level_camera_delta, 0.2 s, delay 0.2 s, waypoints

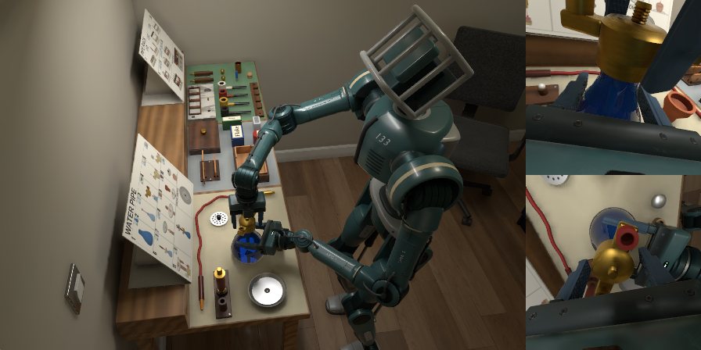R -52 1127 897, -1 100 0, 99 1 16, 72. L -65 1195 901, -94 19 28, 28 0 96, 72. Base. Camera 1291, 0 71 70, 100 0 0

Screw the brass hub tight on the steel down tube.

R499500500500500500457 L500506500500500499491 B500500500
